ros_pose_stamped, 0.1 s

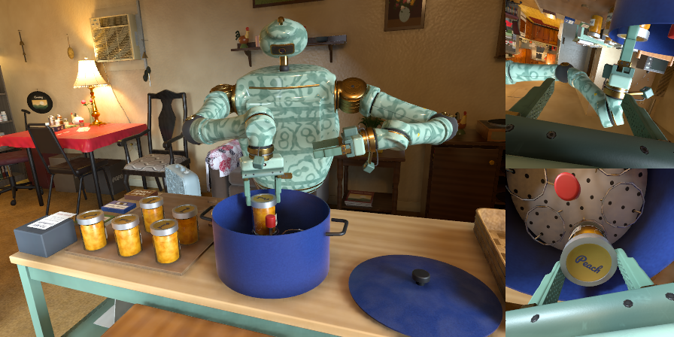R 539 0 926, -3 -1 -100, 36 -93 0, 70. L 446 141 1044, 9 -98 -17, 100 9 1, 96. Base. Camera 1424 200 1282, -93 -24 -28, -23 97 -5
right_pose: {position: {x: 0.5393, y: -0.0004, z: 0.9258}, orientation: {x: 0.983, y: 0.183, z: -0.016, w: 0.001}}
right_gripper: {position: 0.0705}
left_pose: {position: {x: 0.4459, y: 0.1408, z: 1.0438}, orientation: {x: 0.519, y: 0.563, z: -0.433, w: 0.476}}
left_gripper: {position: 0.0964}
base: {forward: 0.0000, left: 0.0000, turn_left: 0.000}

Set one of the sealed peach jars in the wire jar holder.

right_pose: {position: {x: 0.5386, y: 0.0000, z: 0.9106}, orientation: {x: 0.983, y: 0.183, z: -0.016, w: 0.000}}
right_gripper: {position: 0.0575}
left_pose: {position: {x: 0.4458, y: 0.1408, z: 1.0439}, orientation: {x: 0.519, y: 0.563, z: -0.432, w: 0.476}}
base: {forward: 0.0000, left: -0.0002, turn_left: 0.000}
